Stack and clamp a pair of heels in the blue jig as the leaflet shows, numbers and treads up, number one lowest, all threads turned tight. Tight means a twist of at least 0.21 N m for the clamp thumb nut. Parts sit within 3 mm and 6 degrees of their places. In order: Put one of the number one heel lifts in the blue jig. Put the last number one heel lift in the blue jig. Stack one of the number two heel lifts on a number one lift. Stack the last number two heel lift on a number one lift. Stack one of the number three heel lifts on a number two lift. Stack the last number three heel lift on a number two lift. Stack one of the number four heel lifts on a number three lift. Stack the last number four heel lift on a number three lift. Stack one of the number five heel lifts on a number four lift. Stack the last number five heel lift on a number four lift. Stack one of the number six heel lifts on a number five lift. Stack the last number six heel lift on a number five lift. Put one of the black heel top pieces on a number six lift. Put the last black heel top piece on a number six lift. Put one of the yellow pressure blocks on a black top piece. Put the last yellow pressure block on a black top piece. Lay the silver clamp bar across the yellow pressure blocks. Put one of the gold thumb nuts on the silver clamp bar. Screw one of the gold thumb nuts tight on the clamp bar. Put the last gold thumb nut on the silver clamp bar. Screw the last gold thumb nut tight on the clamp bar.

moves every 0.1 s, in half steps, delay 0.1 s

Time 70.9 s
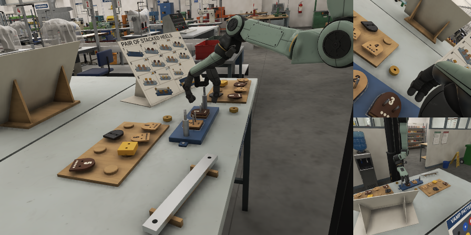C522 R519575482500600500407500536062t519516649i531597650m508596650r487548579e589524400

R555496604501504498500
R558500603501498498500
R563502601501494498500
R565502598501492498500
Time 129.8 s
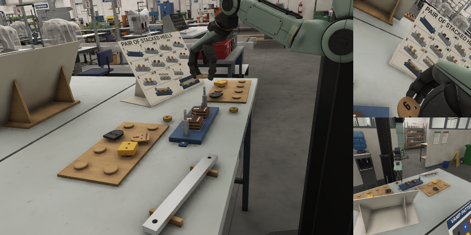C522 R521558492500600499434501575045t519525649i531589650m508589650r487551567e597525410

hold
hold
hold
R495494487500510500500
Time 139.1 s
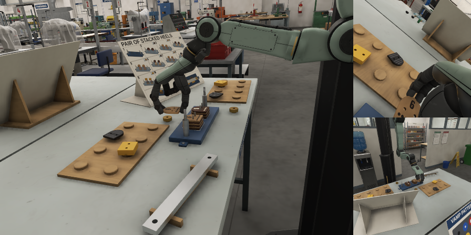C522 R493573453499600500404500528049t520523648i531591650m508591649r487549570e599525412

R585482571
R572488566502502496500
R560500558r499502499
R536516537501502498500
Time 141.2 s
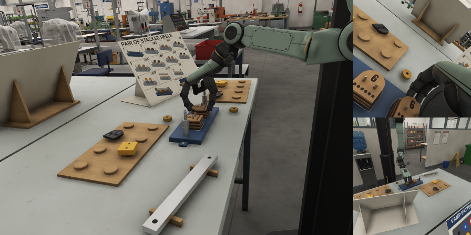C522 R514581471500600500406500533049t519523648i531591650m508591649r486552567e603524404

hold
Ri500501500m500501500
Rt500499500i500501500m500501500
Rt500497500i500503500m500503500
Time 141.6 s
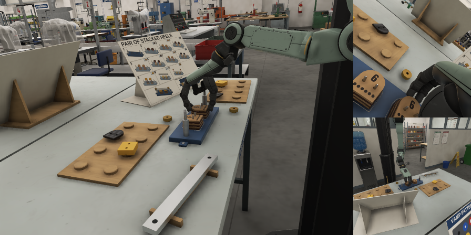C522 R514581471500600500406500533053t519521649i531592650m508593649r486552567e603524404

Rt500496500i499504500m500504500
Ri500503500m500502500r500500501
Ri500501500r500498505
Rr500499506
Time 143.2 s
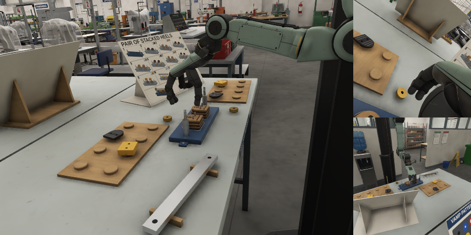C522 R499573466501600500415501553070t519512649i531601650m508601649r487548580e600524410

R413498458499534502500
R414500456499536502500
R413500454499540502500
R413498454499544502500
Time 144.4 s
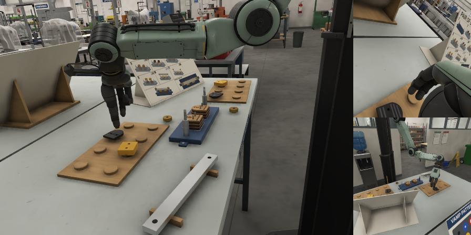C522 R448575441500600500493500600070t519512649i531601650m508601649r487548580e540510413

R496516498
hold
hold
hold
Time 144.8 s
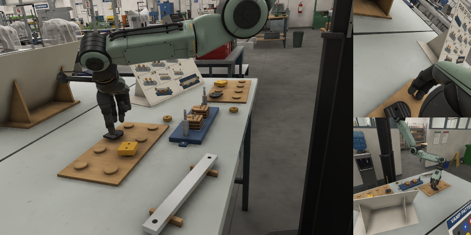C522 R446579440500600500500500600070t519512649i531601650m508601649r487548580e535507413

R498512495500506500500
R497522492500512500500
R496526494500510500500
R499528497
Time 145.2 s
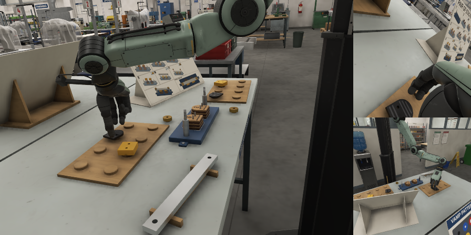C522 R446581440500600500505500600070t519512649i531601650m508601649r487548580e533505412

R501522498
R502514501t500503500i500498500m500499500
R502508501t500507500i500495500m500495500
R500504500t500510500i500491500m500492500
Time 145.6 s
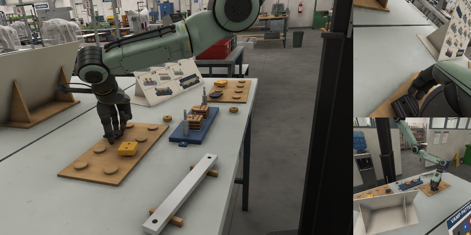C522 R446586439500600500507500600069t519512649i531601650m508601649r487548580e530503412

Rt500510500i500490500m500489500
Rt500499500i499500500m500495500
Rt501501500i499499500m500501500
Rt501508499i499497499m500499499r500500498
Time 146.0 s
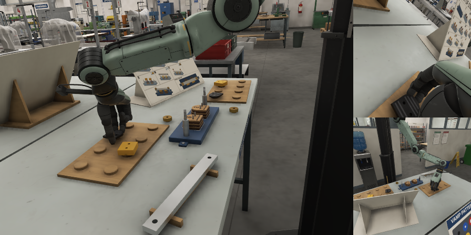C522 R446587439500600500507500600057t519517649i531595650m508592650r487548580e530503412

R502498501500498500500t501515498i500493499m500496499r500500496
R504486502500492500500t501516498i500492499m500494499
R507474505500484500500t501516498i500491499m500493499r500500496
R517470512500476500500m500492498r500500497
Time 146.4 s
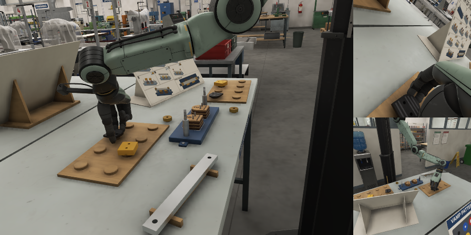C522 R446585439500600500504500600055t519519648i531595650m508593649r487548576e532504412

R528474516500472500500i499490499r500500497
R533476519500470500500r500500497
R541480522500464500500
R548484525500456500500i498492499m499493499r500501497
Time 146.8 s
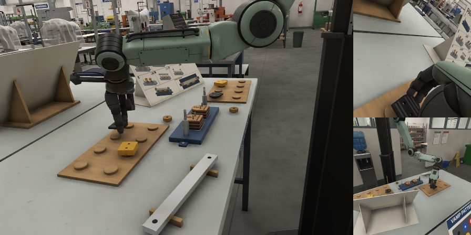C522 R451579442500600500483500599055t519520648i532594650m508592649r487548573e546513414

R556488526500452500500
R567488527500448500500
R575488524500444500500t502516498r499501498
R573488518499446502500
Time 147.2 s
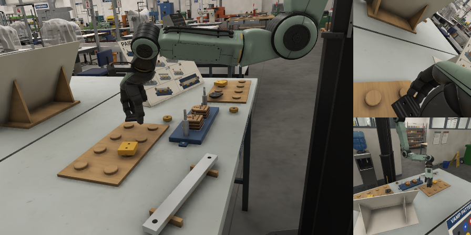C522 R464576448501600500449501586055t519519648i531594650m507592649r487549570e568522417

R569488512499450502500
R569488508500452500500r500502499
R567488505500452500500
R566488503500454500500
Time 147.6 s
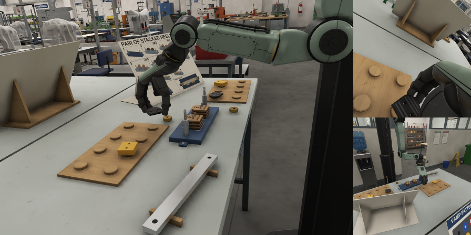C522 R480573451500600500419501559055t519519648i531594650m507592649r486551568e589525416

R565488502500454500500
R565488502500452500500
R563492501501452498500
R559496499501454498500
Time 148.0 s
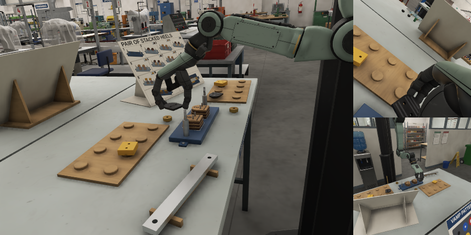C522 R494570451500600500403500526055t519519648i531594650m507592649r486552567e601524411

R550504500499456497500
R541516500499460497500
R526526500499470497500
R513528501499482497500
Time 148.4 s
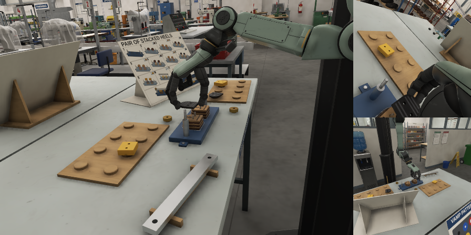C522 R506571451500600500401500490055t519519648i531594650m507592649r486552567e603524407

R504516502500492500500
hold
R503500499499500497500
hold
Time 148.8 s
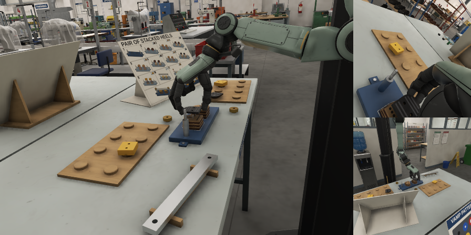C522 R507574451500600500401500484055t519519648i531594650m507592649r486552567e603524407

hold
R498504499500504500500
R498506499500506500500
R501508498500504500500
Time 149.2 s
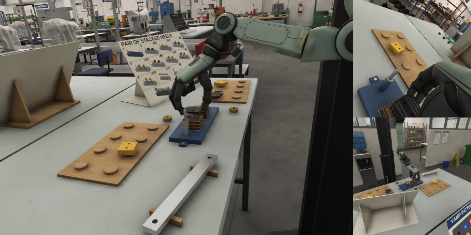C522 R507575451501600500401501485055t519519648i531594650m507592649r486552567e603524407

R501510498
R500512500
R500512500
R500514500
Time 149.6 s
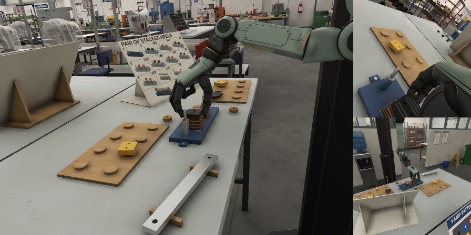C522 R507577451501600500401501487055t519519648i531594650m507592649r486552567e603524406

R500514500
R500510500t501516498m501494499
Rt500512499i500494500m501495499
R500502500t500504500i500498500m500498500
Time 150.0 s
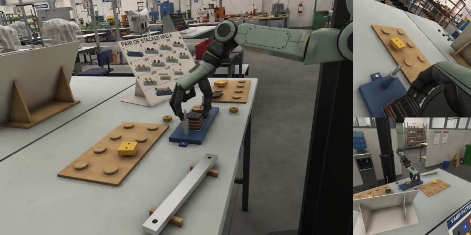C522 R507580451501600500401501487055t519519649i531594650m508592649r486552567e603524406

Rt500499500i500501500m499500500
Rm499501500
Ri500501500m500501500
Rt501500500i500501500m500501500
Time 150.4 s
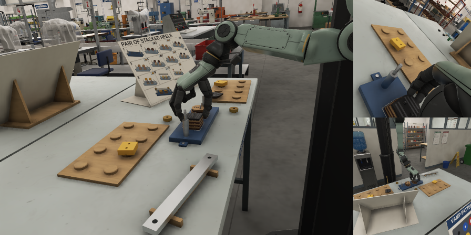C522 R507580451501600500401501487059t519517649i531596650m507594650r486552567e603524406

Rt500497500i500503500m500503500
Rt500496500i499504500m500504500
Ri500502500r500500501
Rt501499500r500498505
Ri500499500r500499506
Rm501500500r500499506
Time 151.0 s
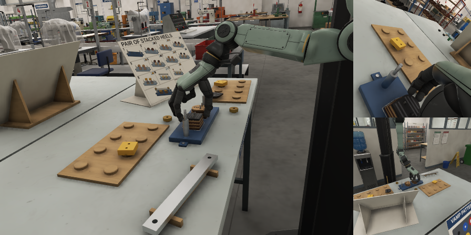C522 R507580451501600500401501487065t519514649i531599650m507597650r486551569e603524406

Rr500499506
Rr500498505
Rr500498504
R501496503t500502500i500498500m500499500r500499503
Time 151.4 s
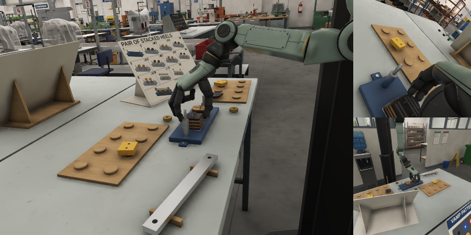C522 R507580451501600500401501487065t519514649i531598650m508597650r486549577e603524406

R504476511t500504500m500498500r500500501
R510458526500502500500t500501500i500499500m500499500r500500501
R522460560500508500500
R533472590500512500500t500499500
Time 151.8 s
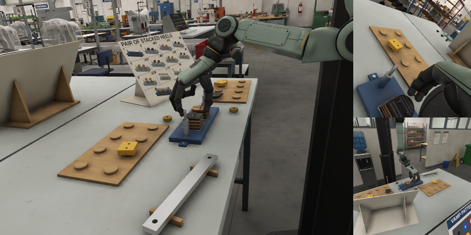C522 R509575454500600500401500487061t520517649i531597650m508596650r486548579e602524407

R536490609500504500500
R536508618501494498500
R531520620501478498500
R528524617501462498500
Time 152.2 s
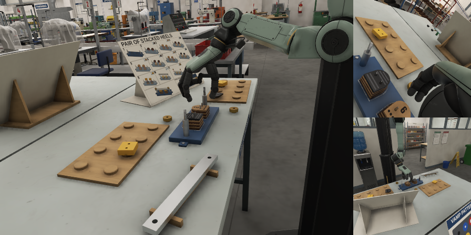C522 R516572476499600500401499490062t519516649i531597650m508596650r486548580e594525414

R525522604501456498500
R522516590501454498500
R521510583503454497500
R523502582503454499500
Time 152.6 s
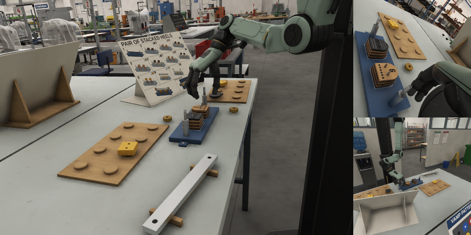C522 R522577499500600499409499459062t519516649i531597650m508596650r486548580e583521438

R529494580501452498500
R537486575501456498500
R546482570501462498500
R538498547501472498500
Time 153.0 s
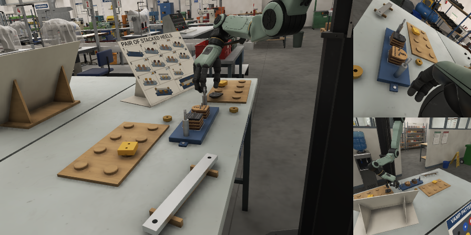C522 R529576517500600500429500429062t519516649i531597650m508596650r486548580e576511462

R520520519501484498500
R506524502
hold
hold
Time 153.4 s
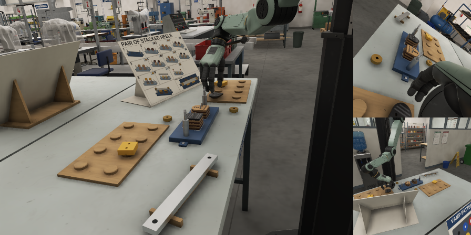C522 R534579523500600500440500420062t519516649i531597650m508596650r486548580e575506471

R500500500
hold
R502508501
R504518500
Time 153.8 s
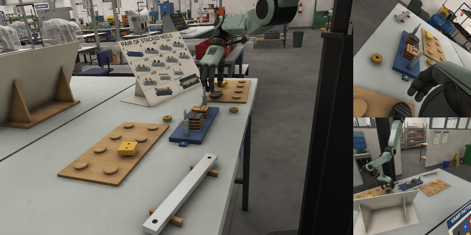C522 R534579524500600500440500420062t519516649i531597650m508596650r486548580e575506471

R503524499
R500526500
R500524500
R500518500t500501500i500499500m500499500
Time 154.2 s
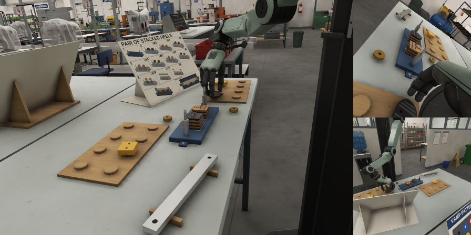C522 R535584524500600500440500420062t519516649i531597650m508596650r486548580e575505472

R500510500t500504500i500496500m500496500
R500504500t500508500i500492500m500492500
Rt500510500i500490500m500490500
R502502501t500501500i500499500m500499500
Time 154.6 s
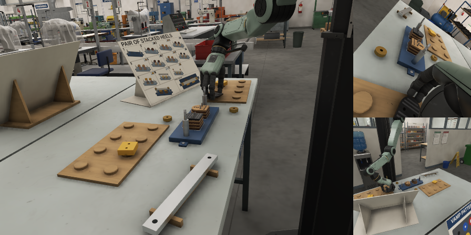C522 R535587524500600500440500420055t520519649i531593650m508592650r486548580e574504473

Rt500505499i500499500m500499499r500500499
R500500500t501511498i500497499m500497498r500500496
Rt501515498i499494499m500494498
R495488496500506500500r500500496
